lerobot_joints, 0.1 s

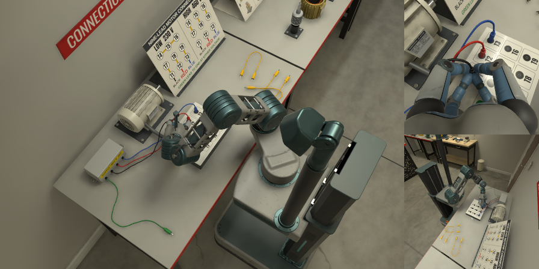R joints 38 -104 38 107 55 48 -137, 485 54 72, 34 -58 -74, -87 11 -48, 8, tips 0 -17 156, 19 0 156, 0 10 153, -8 0 153. Torso joints 581. Base. Camera -76 613 1539, 29 -36 -89, -83 -55 -5
{"j1.pos": 38.3, "j2.pos": -103.9, "j3.pos": 38.5, "j4.pos": 106.7, "j5.pos": 54.7, "j6.pos": 47.8, "j7.pos": -136.8, "grip.pos": 5, "thumb_x.pos": 0.0, "thumb_y.pos": -17.3, "thumb_z.pos": 155.6, "index_x.pos": 18.9, "index_y.pos": 0.0, "index_z.pos": 156.2, "middle_x.pos": 0.0, "middle_y.pos": 9.8, "middle_z.pos": 152.9, "ring_x.pos": -8.2, "ring_y.pos": 0.0, "ring_z.pos": 152.7, "t1.pos": 580.6, "forward.pos": 0.0, "left.pos": 0.0, "turn_left.pos": 0.0}

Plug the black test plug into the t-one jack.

{"j1.pos": 38.5, "j2.pos": -103.9, "j3.pos": 38.6, "j4.pos": 106.7, "j5.pos": 54.3, "j6.pos": 47.7, "j7.pos": -136.8, "grip.pos": 0, "thumb_x.pos": 0.0, "thumb_y.pos": -0.8, "thumb_z.pos": 146.3, "index_x.pos": -7.2, "index_y.pos": 0.0, "index_z.pos": 140.2, "middle_x.pos": 0.0, "middle_y.pos": -7.9, "middle_z.pos": 141.2, "ring_x.pos": 9.7, "ring_y.pos": 0.0, "ring_z.pos": 140.7, "t1.pos": 580.4, "forward.pos": 0.0, "left.pos": 0.0, "turn_left.pos": 0.0}
